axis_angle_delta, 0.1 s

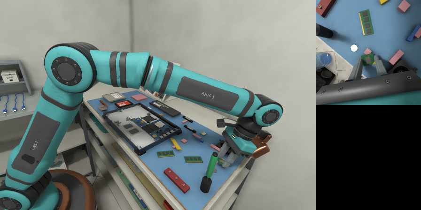R 752 -380 28, -26 13 -96, 44 90 1, 34. Camera 328 -593 431, 46 78 -43, 87 -49 5

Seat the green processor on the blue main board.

position: -0.1 0.2 1.6; rotation: -0.07 -0.19 0.98 2.0; gripper: 2.9
